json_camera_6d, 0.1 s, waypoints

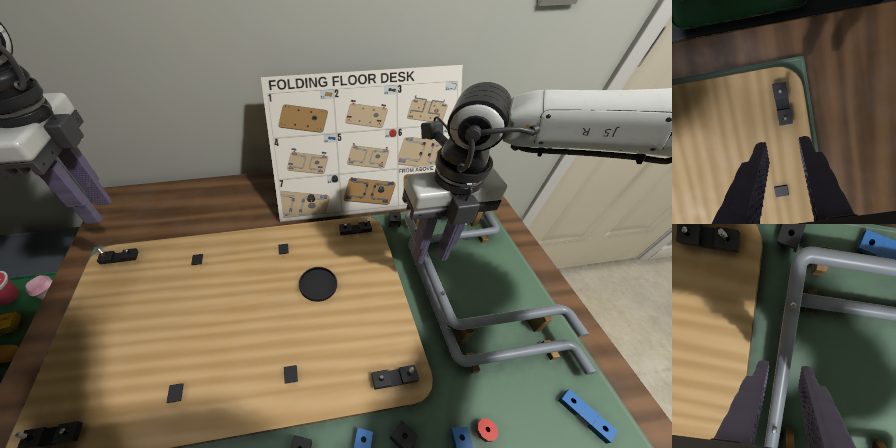R 167 51 559, 0 67 74, 99 -12 10, 32. L -401 -28 533, -1 67 74, -13 -74 66, 32. Base. Camera 540, 0 -67 -74
{"right": {"position": [0.167, 0.051, 0.559], "rotation": [-0.153, -0.731, 0.665, 0.988, -0.116, 0.100], "gripper": 0.032}, "left": {"position": [-0.401, -0.028, 0.533], "rotation": [-0.992, 0.090, -0.088, -0.126, -0.739, 0.661], "gripper": 0.032}, "base": [0.000, 0.000, 0.000]}

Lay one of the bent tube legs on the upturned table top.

{"right": {"position": [0.166, 0.067, 0.577], "rotation": [-0.156, -0.737, 0.658, 0.988, -0.115, 0.106], "gripper": 0.032}, "left": {"position": [-0.401, -0.028, 0.533], "rotation": [-0.992, 0.091, -0.089, -0.127, -0.739, 0.661], "gripper": 0.032}, "base": [0.000, 0.000, 0.000]}
